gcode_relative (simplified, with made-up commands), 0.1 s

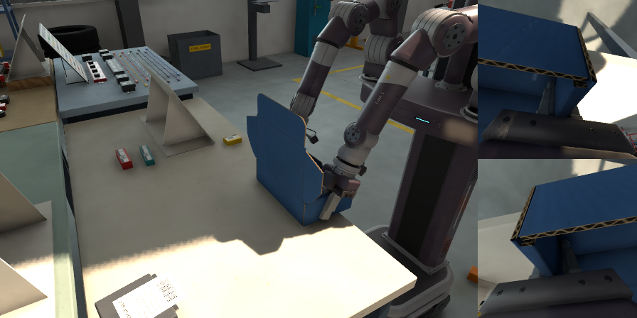R 523 -132 822, 42 -1 -91, 1 100 0, 21. L 525 107 822, 42 -1 -91, 1 100 0, 14. Base. Camera 1014 622 1404, -37 -77 -52, -89 45 -3

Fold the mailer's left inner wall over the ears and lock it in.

T1 G91 G1 X0.0 Y0.0 Z0.0 A0.0 B0.0 C0.0 S20.5
T2 G91 G1 X0.5 Y0.1 Z-0.4 A0.0 B0.2 C0.0 S24.0
